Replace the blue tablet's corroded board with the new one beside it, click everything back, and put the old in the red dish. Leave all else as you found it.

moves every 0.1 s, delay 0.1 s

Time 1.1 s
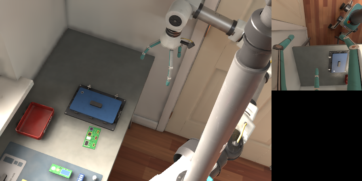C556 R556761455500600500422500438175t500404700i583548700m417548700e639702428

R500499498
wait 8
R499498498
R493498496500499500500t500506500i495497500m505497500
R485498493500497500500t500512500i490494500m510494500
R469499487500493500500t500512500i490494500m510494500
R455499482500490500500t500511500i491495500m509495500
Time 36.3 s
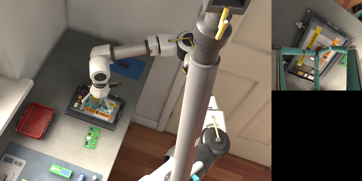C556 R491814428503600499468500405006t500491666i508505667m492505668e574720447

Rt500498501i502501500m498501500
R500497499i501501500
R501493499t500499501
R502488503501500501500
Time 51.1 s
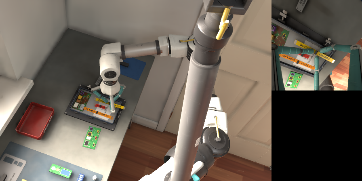C556 R502813432506600500595495469022t500483667i516509668m485509668e584723448

R500495499m500500499
R499490498500501500500
R496486498501506501500
R492483497501512501500
R485486496501522501500
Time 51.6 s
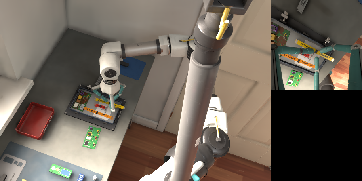C556 R502811432505600500594495467022t500483667i515508667m485509667e584722448

R479491495501530501500
R475497494501536501500e476495498
R473499494502538501500e476496498
R472499494502539501500e474496497
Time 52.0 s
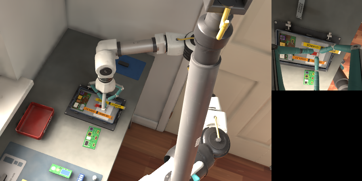C556 R495808431504600500575497434022t500483667i515508667m485509667e577719447

R472499493501540501500
R473499494501540502500
R473499494501540502500
R473499494501540502500
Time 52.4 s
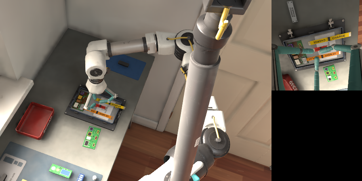C556 R485808429503600500537499407022t500483667i515508667m485509667e568718446

R473499494501540501500
R474499494500538501500
R476499494500535501500
R482499495500527501500
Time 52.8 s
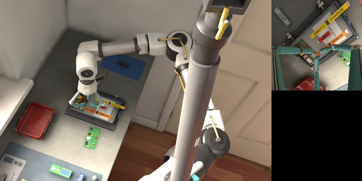C556 R475808427501600499490500400022t500483667i515508667m485509667e560718444

R488499496501519501500
R494498497501510501500
R497498499
hold
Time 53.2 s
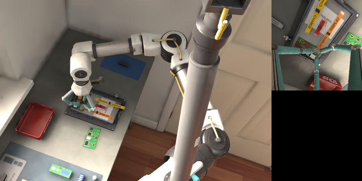C556 R471808427500600500468500405022t500483667i515508667m485509667e557718443

hold
R500499498500500500500
R500500498
R500503498
R500508499e498503500
R500511499
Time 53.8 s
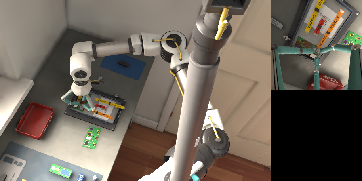C556 R471808427500600500468500405022t500483667i515508667m485509667e557718443

R500512499
R500510498
R500508499
R500505499
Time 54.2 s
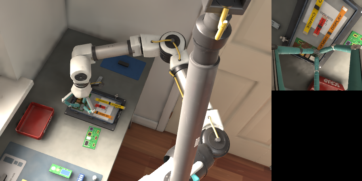C556 R471813427500600500468500405022t500483667i515508667m485509667e556719443

R500504499
hold
hold
hold
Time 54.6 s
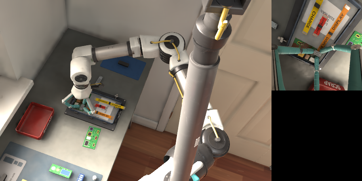C556 R471814427500600500468500405022t500483667i515508667m485509667e556720443

Rt500503500i498499500m502499500
Rt500505500i496498500m504498500
Rt500505500i496498500
Rt500499500i496498500m504498500
Rt500502499i497499499m502499499
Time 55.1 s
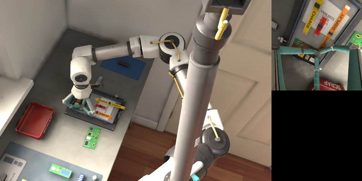C556 R471814427500600500468500405015t500486668i512507668m488507668e556720443

Rt500505497i495498497m504498497
Ri496498497
hold
Rt500503499
hold
R500498498
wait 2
R500497498
R500496498
hold
R500495498
R500494498
Ri495497497m505497497
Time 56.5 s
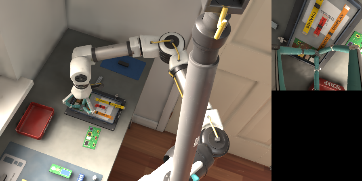C556 R471814427500600500468500405014t500488667i512507668m488507668e556720443

R500493498
R500492498
hold
R500498499t500504498
hold
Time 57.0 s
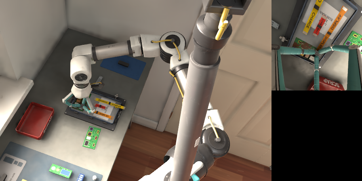C556 R471812426500600500468500405013t500487667i512506668m488507668e557719443

hold
R499495498
R498493494
R494492483
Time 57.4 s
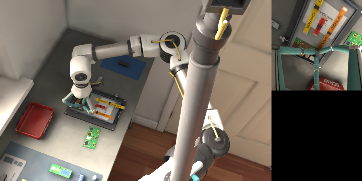C556 R471812426500600500468500405013t500488667i512506668m488507668e557719443

R490493470
R485496458
R483498452
R485504458
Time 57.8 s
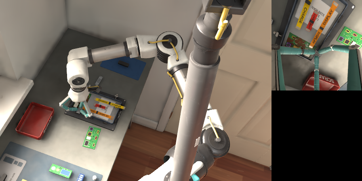C556 R467810416500600500468500405013t500488667i512506668m488507668e549718440

R489510469
R495513483
R498513492
R500510497
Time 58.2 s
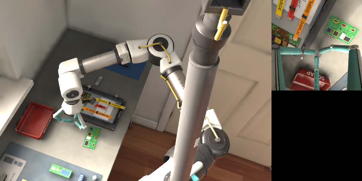C556 R464813406500600500468500405013t500488667i512506667m488507668e544719438

R500508499
R500505499
R500503499
R500501499
